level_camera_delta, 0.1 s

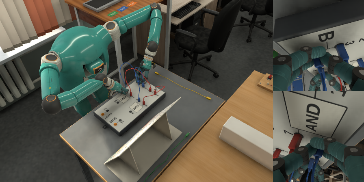R -126 1048 1035, 48 80 36, -82 26 51, 0, tips 0 -11 145, 12 -4 141, -12 13 147. L -30 1051 1129, -37 79 -49, 56 -23 -80, 0, tips 0 10 144, 12 2 141, -12 -14 147. Base. Camera 1109, -4 71 70, 100 5 0

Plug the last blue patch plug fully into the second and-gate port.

R500501500500500500509t500495500i500512502m500504499 L499501500500500500510t500506500i500489502m500495499 B500500500
